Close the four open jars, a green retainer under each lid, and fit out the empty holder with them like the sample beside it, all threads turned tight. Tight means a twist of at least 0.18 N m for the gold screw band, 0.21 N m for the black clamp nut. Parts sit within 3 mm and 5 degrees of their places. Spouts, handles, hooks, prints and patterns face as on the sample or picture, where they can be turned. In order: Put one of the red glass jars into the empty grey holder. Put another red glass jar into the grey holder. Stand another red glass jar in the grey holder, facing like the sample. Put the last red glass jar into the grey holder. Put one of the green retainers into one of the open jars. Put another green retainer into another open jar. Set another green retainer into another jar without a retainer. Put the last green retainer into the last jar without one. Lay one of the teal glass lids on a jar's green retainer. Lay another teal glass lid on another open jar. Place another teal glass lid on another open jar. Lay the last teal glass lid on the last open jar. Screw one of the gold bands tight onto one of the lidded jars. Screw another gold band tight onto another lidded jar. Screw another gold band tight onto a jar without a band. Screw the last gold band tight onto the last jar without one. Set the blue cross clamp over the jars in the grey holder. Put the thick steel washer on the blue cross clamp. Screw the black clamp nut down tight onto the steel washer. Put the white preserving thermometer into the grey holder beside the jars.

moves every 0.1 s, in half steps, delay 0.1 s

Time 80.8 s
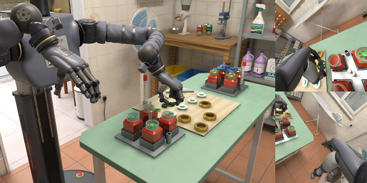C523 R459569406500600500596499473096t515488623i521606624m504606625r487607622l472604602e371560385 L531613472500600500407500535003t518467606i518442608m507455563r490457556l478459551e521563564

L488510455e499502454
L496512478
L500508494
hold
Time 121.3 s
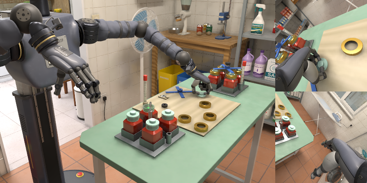C523 R459569406500600500596499473096t515488623i521606624m504606625r487607622l472604602e371560385 L582637555500600500400500506009t517471606i518437608m506456570r490460562l479460555e504560610

L497454497m500500497r500499497l500500498
L487436486500502500500
L473424471m500500497r500499498l500499498
L458420457500504500500
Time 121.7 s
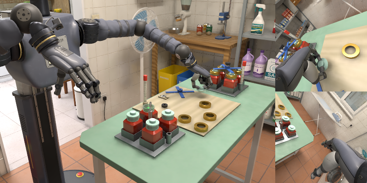C523 R459569406500600500596500473096t515488623i521606624m504606625r487607622l472604602e371560385 L581627553500600500400500506009t518471607i519437608m506456566r490460559l479460553e502558612

L447428443500506500500
L439446435502508501500i500509496m500499498r500499498l500499499
L433462429501508502500
L428478423499508502500
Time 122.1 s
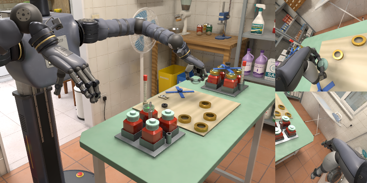C523 R459569406500600500596500473096t515488623i521606624m504606625r487607622l472604602e371560385 L568613540501600500401501511009t518471607i518437608m506456563r490459557l478459552e502556613

L427490421500508500500r500498499e522498475
L426498423500508500500e526496466
L426500423499508502500
L425500420499508502500
